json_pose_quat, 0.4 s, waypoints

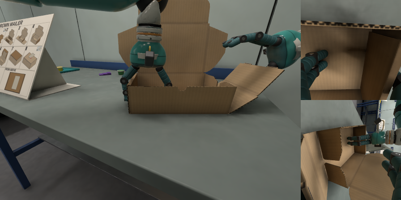R 541 -199 106, -5 91 -40, -1 40 92, 126, tips 0 -77 143, 12 67 146, -12 68 147. L 531 40 23, 5 7 -100, -7 100 7, 88, tips 0 54 146, 12 -50 147, -12 -53 147. Base. Head 4 22. Camera 195 6 152, 92 6 -38, 6 -100 0
{"right": {"position": [0.541, -0.199, 0.106], "rotation": [0.018, 0.017, -0.837, -0.547], "gripper": 0.126, "thumb": [0.000, -0.077, 0.143], "index": [0.012, 0.067, 0.146], "middle": [-0.012, 0.068, 0.147]}, "left": {"position": [0.531, 0.040, 0.023], "rotation": [0.026, -0.032, 0.999, 0.034], "gripper": 0.088, "thumb": [0.000, 0.054, 0.146], "index": [0.012, -0.050, 0.147], "middle": [-0.012, -0.053, 0.147]}, "base": [0.000, 0.000, 0.000], "head": [0.062, 0.387]}

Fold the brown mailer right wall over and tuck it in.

{"right": {"position": [0.541, -0.187, 0.127], "rotation": [0.024, 0.014, -0.719, -0.695], "gripper": 0.111, "thumb": [0.000, -0.071, 0.146], "index": [0.012, 0.068, 0.147]}, "left": {"position": [0.531, 0.041, 0.015], "rotation": [0.028, -0.032, 0.998, 0.049], "gripper": 0.092, "index": [0.012, -0.059, 0.148]}, "head": [0.060, 0.384]}
